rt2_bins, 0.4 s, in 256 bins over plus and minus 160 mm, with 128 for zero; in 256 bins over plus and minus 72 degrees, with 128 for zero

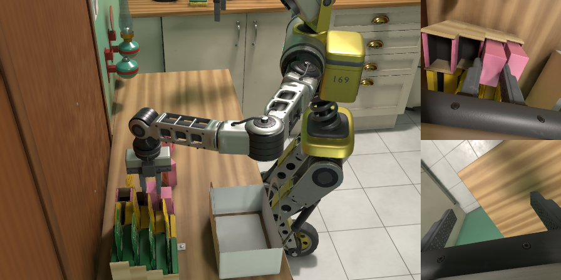R 380 -349 308, 0 0 -100, 0 100 0, 110. L 403 485 132, 0 0 -100, -95 -31 0, 26. Base. Camera 61 1336 949, 17 -79 -59, -98 -21 0

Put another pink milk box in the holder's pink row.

0 128 128 128 128 128 128 0 128 128 126 128 128 128 143 128 128 128
